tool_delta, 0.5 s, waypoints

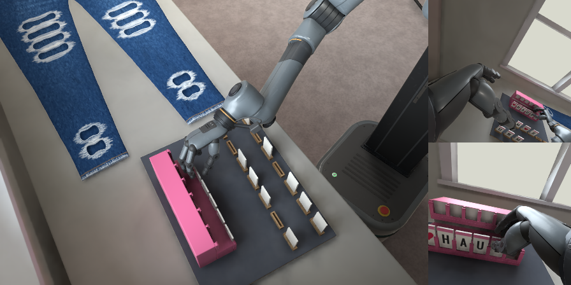R -72 848 414, -17 82 -55, -91 -35 -24, 20, tips 16 28 124, 25 65 125, 6 65 124, -13 42 60. L 392 548 209, -78 47 42, 48 0 88, 96, tips 17 13 122, 29 -106 124, 6 -107 125, -18 -107 121. Camera 946, -3 86 51, 100 4 0

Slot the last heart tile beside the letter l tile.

R537442470515498498502t501499500i500501499m500500500r500499505 L500500500
